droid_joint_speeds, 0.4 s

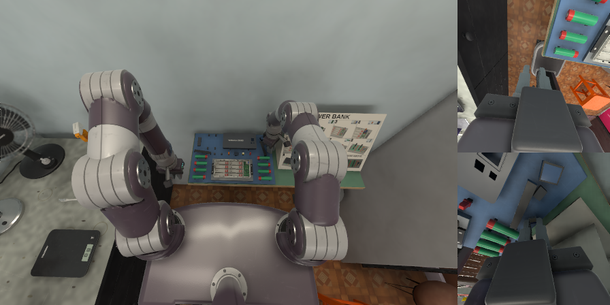R joints -1 57 35 55 -10 39 -41, 511 -208 906, -9 -11 -99, 76 -65 0, 13. L joints 12 22 41 116 2 1 -13, 315 242 985, 0 0 -100, 0 -100 0, 19. Torso joints 868. Base. Camera 10 2 1727, 50 1 -86, 3 -100 0

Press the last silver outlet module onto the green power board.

[-0.09, -0.40, 0.16, 0.33, -0.05, -0.10, -0.07, 0.93, 0.00, 0.00, 0.01, 0.00, 0.00, 0.00, 0.00, 0.80, 0.000, 0.000, 0.000, 0.000]
